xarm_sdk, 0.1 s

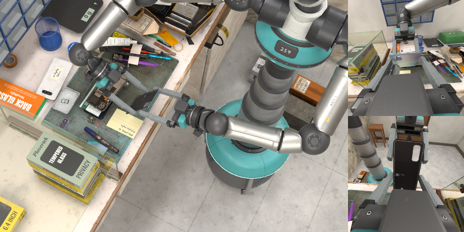R 338 -343 180, -1 85 -53, 100 0 -1, 72. L 338 -299 216, 1 -96 -28, -100 -1 1, 80. Camera 994 47 1728, -39 -16 -91, -46 89 4
right.set_servo_cartesian([337.6, -343.2, 180.4, -179.1, -57.8, 89.4])
right.set_gripper_position(768)
left.set_servo_cartesian([337.9, -299.4, 215.5, 178.7, -73.5, -88.2])
left.set_gripper_position(850)

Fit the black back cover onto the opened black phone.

right.set_servo_cartesian([337.7, -343.1, 180.4, -179.1, -57.8, 89.4])
right.set_gripper_position(738)
left.set_servo_cartesian([338.0, -299.1, 215.5, 178.6, -73.5, -88.0])
left.set_gripper_position(744)
